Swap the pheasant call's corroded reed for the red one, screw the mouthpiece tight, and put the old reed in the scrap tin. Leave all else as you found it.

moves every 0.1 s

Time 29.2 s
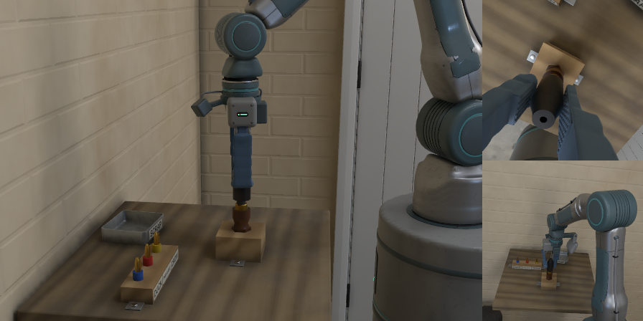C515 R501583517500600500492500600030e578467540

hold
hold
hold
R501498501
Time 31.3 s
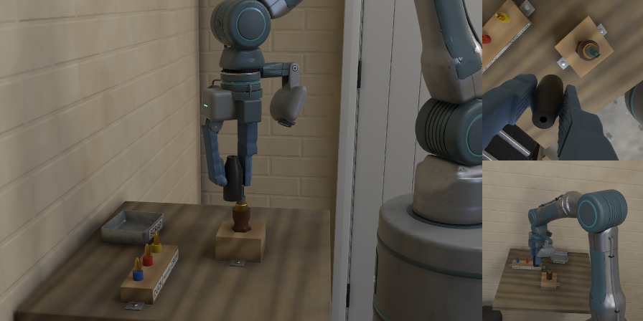C515 R501578496500600501594500533030e575468533

R501515467499563501500
R500520471499563501500
R499531477499563500500
R498541483500562500500
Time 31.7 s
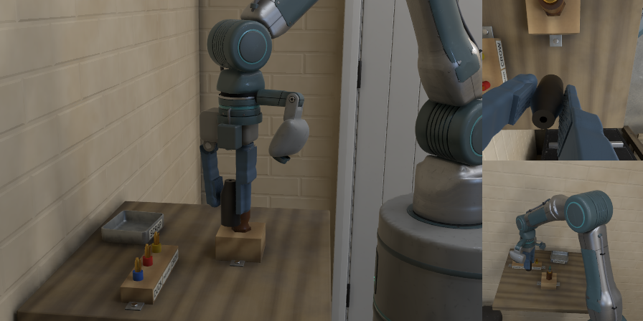C515 R500586484500600501586500449030e569472526

R497548489500557500500
R497548494500550501500
R499539498499535501500
R500525499499520501500
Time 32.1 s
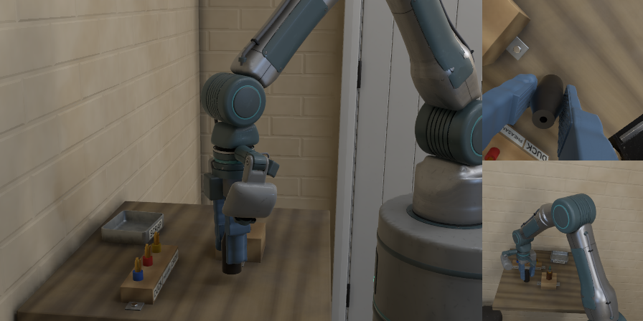C515 R499606480501600500535500406030e559479519

R500510500
R501502501500502501500
R501499501
hold
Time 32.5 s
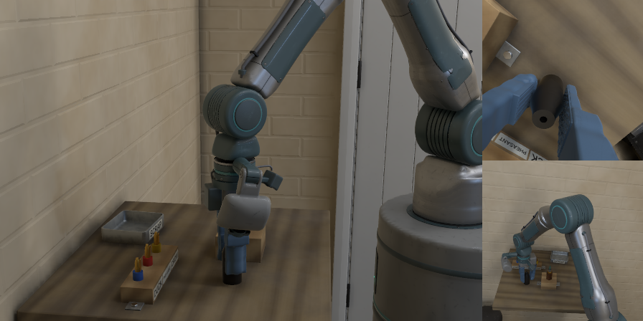C515 R499608480500600500528500404030e558480518

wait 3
R501500500
hold
hold
R501500500500500500512
hold
hold
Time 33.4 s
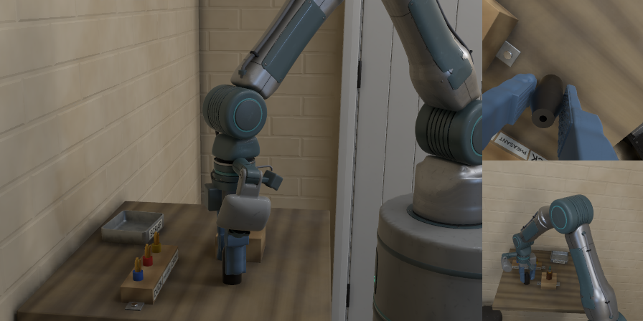C515 R499608480500600500528500404031e558480518

hold
R502493499
R502484497
R502473497
